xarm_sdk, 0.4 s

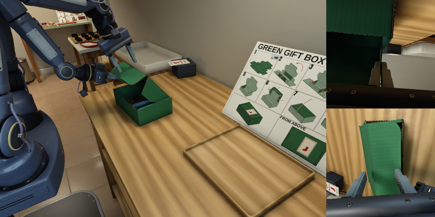R 485 -3 214, 33 2 -94, -94 -6 -33, 60. L 478 103 130, 92 6 -38, -7 100 -1, 2. Base. Camera 233 -760 478, 40 76 -52, 87 -50 -6
right.set_servo_cartesian([485.4, -2.8, 214.4, -160.8, 0.1, -86.6])
right.set_gripper_position(462)
left.set_servo_cartesian([478.1, 103.4, 130.0, -178.9, 67.9, -174.9])
left.set_gripper_position(14)
base.move(0.0, 0.0, 0.0)

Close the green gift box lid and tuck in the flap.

right.set_servo_cartesian([488.5, -3.5, 190.0, -160.9, 0.0, -86.0])
left.set_servo_cartesian([479.1, 103.5, 130.1, -178.4, 68.3, -174.4])
left.set_gripper_position(107)
base.move(0.0, 0.1, 0.0)
